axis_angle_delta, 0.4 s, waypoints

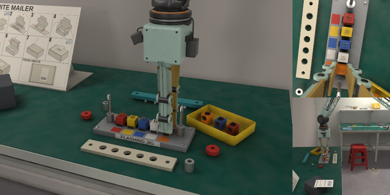R 737 -462 50, 0 0 -100, 100 0 0, 24. Camera 109 -652 416, 84 33 -42, 36 -93 -1

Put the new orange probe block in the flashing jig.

position: 0.0 0.0 0.0; gripper: 5.7
